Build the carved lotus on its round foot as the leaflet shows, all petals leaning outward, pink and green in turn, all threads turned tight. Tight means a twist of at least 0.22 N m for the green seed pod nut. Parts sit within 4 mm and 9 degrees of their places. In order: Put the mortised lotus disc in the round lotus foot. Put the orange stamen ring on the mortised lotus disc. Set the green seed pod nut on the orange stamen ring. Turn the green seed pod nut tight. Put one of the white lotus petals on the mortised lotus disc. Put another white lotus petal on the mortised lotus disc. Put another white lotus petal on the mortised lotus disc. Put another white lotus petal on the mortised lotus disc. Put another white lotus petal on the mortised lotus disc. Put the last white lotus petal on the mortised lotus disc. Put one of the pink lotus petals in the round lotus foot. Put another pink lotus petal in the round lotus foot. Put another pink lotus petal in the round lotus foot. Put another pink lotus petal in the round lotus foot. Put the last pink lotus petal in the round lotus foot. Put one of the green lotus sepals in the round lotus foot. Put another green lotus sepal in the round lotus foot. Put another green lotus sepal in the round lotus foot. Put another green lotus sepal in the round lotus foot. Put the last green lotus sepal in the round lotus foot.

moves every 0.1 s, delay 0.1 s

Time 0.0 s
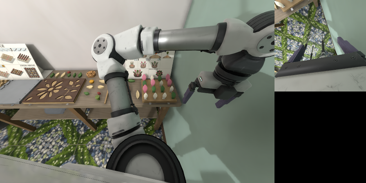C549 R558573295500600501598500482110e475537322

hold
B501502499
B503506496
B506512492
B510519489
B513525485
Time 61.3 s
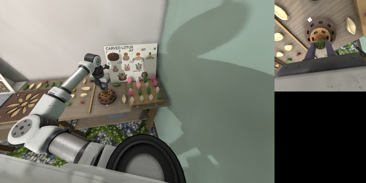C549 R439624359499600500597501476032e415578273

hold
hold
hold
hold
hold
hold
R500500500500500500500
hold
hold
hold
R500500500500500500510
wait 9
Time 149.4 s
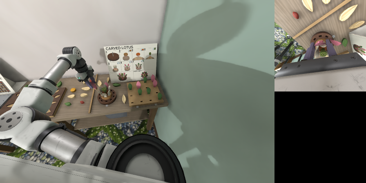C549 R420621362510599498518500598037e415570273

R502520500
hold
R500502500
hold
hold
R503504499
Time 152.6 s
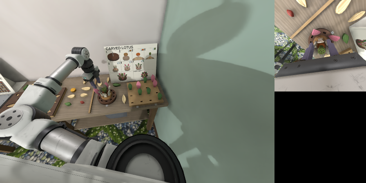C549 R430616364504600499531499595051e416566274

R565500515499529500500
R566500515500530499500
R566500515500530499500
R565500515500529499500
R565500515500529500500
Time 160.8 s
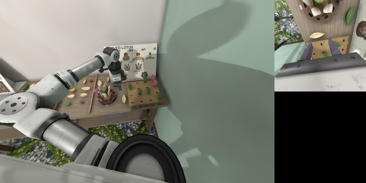C549 R476615360505600499499501600052e422560286

R563500526501543499500
R563500526500544500500
R563500526500544500500
R563500526501543500500
R562501526501543499500
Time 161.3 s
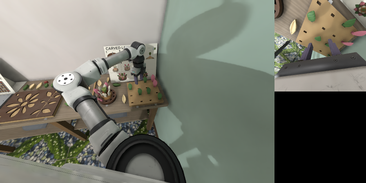C549 R509615373503600496570501571052e442563313

R562507526501543499500
R559516525500540500500
R546529519501532500500
R531538513501522500500
R515533507501511500500
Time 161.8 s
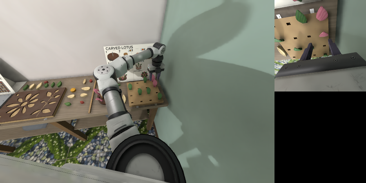C549 R534624383501600494598500519052e464567327

R505521503
hold
R499502500
hold
hold
R500507501501501500500
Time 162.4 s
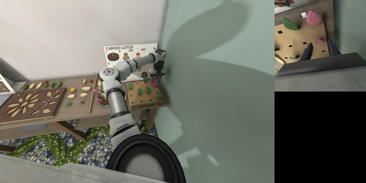C549 R537631385500600494599500514052e467572329

R500512501502501500483
R500510500501500500500
hold
hold
R500500500
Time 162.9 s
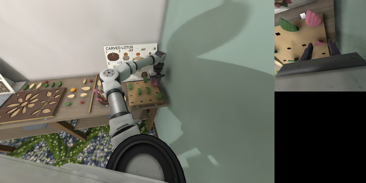C549 R537635385500600496599500513044e467574329

R500501500500500500497
hold
hold
R500495500500500500496
R500488500500500500509
R499473500
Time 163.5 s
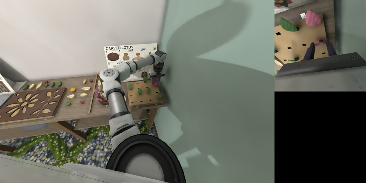C549 R537633385500600496599500513037e467573329

R497462499500497500500
R489463495500485500500
R479472489499472499500
R468485483499458499500
R461494480498448499500
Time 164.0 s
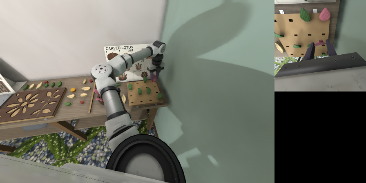C549 R530618382502600496592499540037e462565326

R458499478498443499500
R456500478499442499500
R456500478499441499500
R456500478499441499500
R456500478499442499500
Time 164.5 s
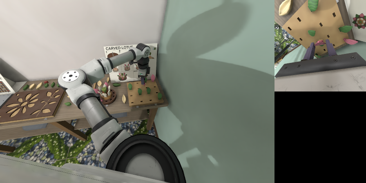C549 R508617371506600500513499599037e440561311

R456500478500442499500
R456501478500442499500e472492458
R455500479500441499500
R455500479500441499500
R455500478500442499500
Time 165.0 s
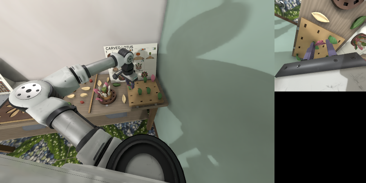C549 R482617359504600507414500551037e422554285

R455500478500442500500
R455500478500442500500
R455501478501443500500
R457503478501446501500e492497466
R466511484500457501500e491513479
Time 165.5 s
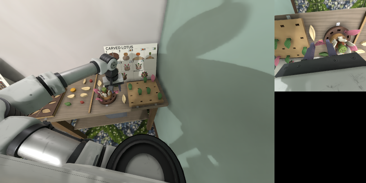C549 R461617349496599509407500462037e418548268

R476520491500471500500e493517490
R487522497500485500500e496512497
R495517500
R499509501
hold
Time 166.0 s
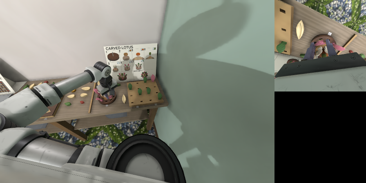C549 R452626345493599508427500431037e415554262

R500500500500500500500
hold
R500501500
R498504503
R497507505
R497509504
R499510501
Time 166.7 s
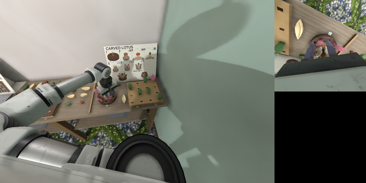C549 R451627346493599507427500431037e414555263

R499510501498499499500
R499509501497499497500
R499507501497500497500
R499506500498500498500
R500503501499500499500
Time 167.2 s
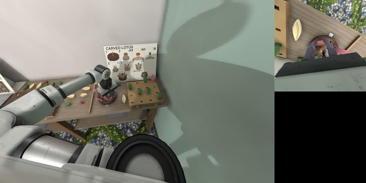C549 R451632347496600504428500431037e414558265

hold
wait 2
R500501500500500500510
R500501500500500500506
hold
hold
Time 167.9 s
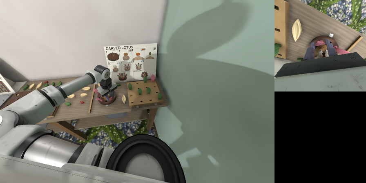C549 R451633347497600503428500431037e414558265

hold
hold
R500497499
R501492499
R502482498
R503470497
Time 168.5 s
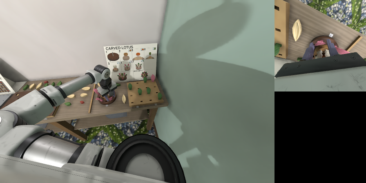C549 R451631347497600503428500431043e414557264

R504467498500502500509
R506475501500505500500
R513486507500516500500
R525494517500532500500
R535499524500545500500
